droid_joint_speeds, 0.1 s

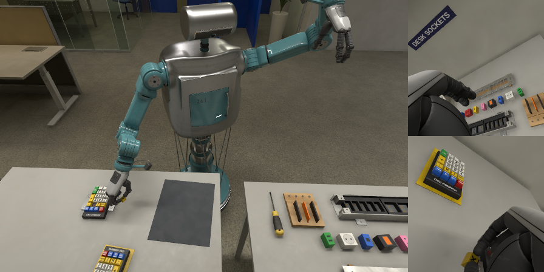R joints 6 32 13 120 5 -101 49, 404 -473 59, 1 0 -100, 57 -82 1, 5, tips 18 32 107, 18 59 108, 6 45 64. L joints 134 56 -66 94 93 -115 40, 396 320 530, 0 0 -100, -100 0 0, 96, tips 15 12 123, 21 -106 124, 4 -106 125. Torso joints 353. Base. Camera 939 -332 819, -69 26 -68, 35 94 0

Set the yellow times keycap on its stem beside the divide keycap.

[0.35, -0.11, 0.12, -0.53, -0.68, -0.48, 0.71, 1.00, 0.000, 0.000, 0.000, 0.000, 0.000, 0.000, 0.000, 0.000, 0.000, 0.00, 0.00, 0.00, 0.00, 0.00, 0.00, 0.00, 0.00, 0.000, 0.000, 0.000, 0.000, 0.000, 0.000, 0.000, 0.000, 0.000, 0.000, 0.000, 0.000, 0.00]
